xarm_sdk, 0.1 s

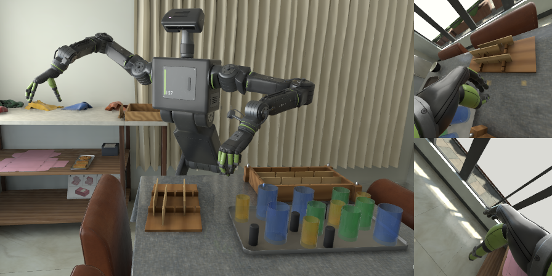R 355 -524 1008, 0 0 -100, 78 -63 0, 96, tips 15 -12 123, 21 106 124, 4 106 125, -13 107 122, -28 104 102. L 444 361 853, -1 0 -100, -90 44 1, 9, tips 15 -35 124, 23 -59 125, 6 -59 125, -10 -40 66, -22 -40 59. Base. Camera 1454 669 1219, -91 -35 -24, -37 93 4
right.set_servo_cartesian([354.6, -523.9, 1007.9, 179.8, 0.0, 51.3])
right.set_gripper_position(850)
right.move_thumb(15.0, -12.0, 123.1)
right.move_index(21.1, 105.7, 124.2)
right.move_middle(4.0, 106.3, 125.3)
right.move_ring(-12.5, 106.7, 121.6)
right.move_little(-28.1, 104.4, 102.2)
left.set_servo_cartesian([444.1, 360.8, 853.3, 179.5, -0.4, -116.2])
left.set_gripper_position(81)
left.move_thumb(14.8, -34.8, 124.1)
left.move_index(23.3, -58.9, 125.0)
left.move_middle(6.2, -58.9, 125.1)
left.move_ring(-9.5, -40.0, 65.6)
left.move_little(-21.8, -39.5, 58.7)
base.move(0.0, 0.0, 0.0)

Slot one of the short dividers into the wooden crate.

right.set_servo_cartesian([355.1, -524.2, 1007.5, 179.9, 0.0, 51.3])
right.move_thumb(14.9, -12.0, 123.1)
left.set_servo_cartesian([490.8, 316.3, 851.9, 180.0, 0.1, -128.6])
left.set_gripper_position(86)
left.move_thumb(14.8, -34.5, 124.6)
left.move_index(23.3, -59.0, 125.0)
left.move_middle(6.2, -59.1, 125.1)
left.move_ring(-9.6, -39.8, 65.8)
left.move_little(-21.8, -39.1, 59.0)
base.move(-0.1, 0.1, 0.0)
